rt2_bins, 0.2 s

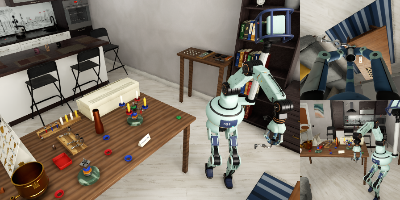R 544 99 284, 1 0 -100, 16 99 0, 20, tips 0 -16 146, 17 10 146, -15 10 146. Base. Camera 1582 -551 1230, -85 -6 -52, -4 100 -6

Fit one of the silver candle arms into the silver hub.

0 128 128 128 128 128 128 246 128 128 128 127 129 127 128 128 128 171 121 110
